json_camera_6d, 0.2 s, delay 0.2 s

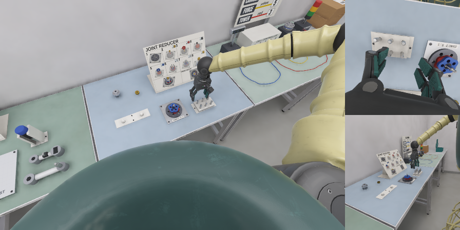R 163 -119 938, 0 51 86, -97 22 -12, 76. Base. Head -12 60. Camera 852, 0 -51 -86
{"arm": {"position": [0.163, -0.119, 0.938], "rotation": [0.251, 0.833, -0.493, -0.968, 0.218, -0.125], "gripper": 0.076}, "base": [0.000, 0.000, 0.000], "head": [-0.207, 1.039]}

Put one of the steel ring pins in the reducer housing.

{"arm": {"position": [0.163, -0.110, 0.954], "rotation": [0.251, 0.833, -0.493, -0.968, 0.218, -0.125], "gripper": 0.018}, "base": [0.000, 0.000, 0.000], "head": [-0.208, 1.038]}
